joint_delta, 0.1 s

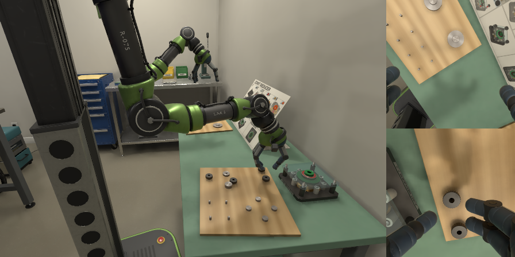R joints -1 1 90 -22 -57 -144, 534 -248 81, 0 0 -100, -88 48 0, 31, tips 0 -24 145, 12 25 146, -12 23 146. L joints 17 5 123 38 -97 127, 515 281 306, 17 3 -98, 65 -75 10, 111, tips 0 65 146, 12 -64 147, -12 -64 147. Torso joints 825. Base. Camera 74 -748 515, 30 86 -41, 94 -34 -3

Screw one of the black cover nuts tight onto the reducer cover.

R498507460492524510504t500498501i500501500m500502500 L500500500500500500501t500501500i500499500m500500500 B500500500
